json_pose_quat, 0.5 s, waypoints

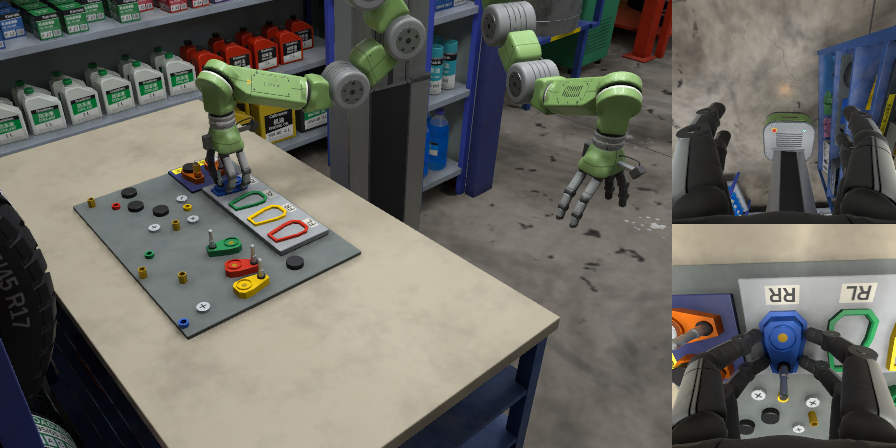R 32 -534 45, 0 0 -100, 99 13 0, 47, tips 18 -32 146, 18 31 146, -18 25 145, -18 -26 145. L 601 57 76, 0 0 -100, 0 -100 0, 126, tips 18 74 147, 18 -74 147, -18 -74 147, -18 74 147. Base. Camera 1335 -1005 826, -72 42 -55, 51 86 -1
{"right": {"position": [0.032, -0.534, 0.045], "rotation": [0.001, -0.659, -0.752, 0.000], "gripper": 0.047, "thumb": [0.018, -0.032, 0.146], "index": [0.018, 0.031, 0.146], "middle": [-0.018, 0.025, 0.145], "ring": [-0.018, -0.026, 0.145]}, "left": {"position": [0.601, 0.057, 0.076], "rotation": [0.001, -1.000, 0.000, 0.001], "gripper": 0.126, "thumb": [0.018, 0.074, 0.147], "index": [0.018, -0.074, 0.147], "middle": [-0.018, -0.074, 0.147], "ring": [-0.018, 0.074, 0.147]}, "base": [0.000, 0.000, 0.000]}

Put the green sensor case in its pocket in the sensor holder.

{"right": {"position": [0.041, -0.537, 0.093], "rotation": [0.001, -0.663, -0.749, 0.001], "gripper": 0.048, "index": [0.018, 0.032, 0.146], "middle": [-0.018, 0.031, 0.146], "ring": [-0.018, -0.032, 0.146]}, "left": {"rotation": [0.000, -1.000, 0.000, 0.000]}}
